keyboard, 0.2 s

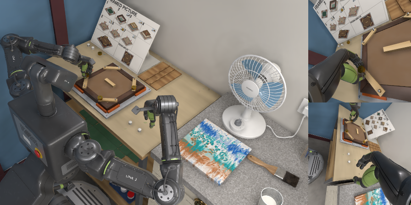R 64 994 903, 0 100 0, -28 0 96, 31, tips 15 24 124, 23 70 125, 6 70 125, -10 41 66, -21 39 59. L -262 1127 1331, 0 100 0, -33 0 -94, 20, tips 16 -28 124, 24 -63 126, 6 -64 125, -10 -40 66, -22 -39 60. Base. Camera 1191, 6 70 71, 100 -8 0

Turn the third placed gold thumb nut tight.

R> a1 L> a1 s1 e22 x17 thumb 0 -9 -3 index 0 4 -1 middle 0 3 -2 ring 0 0 -3 little 1 0 -3
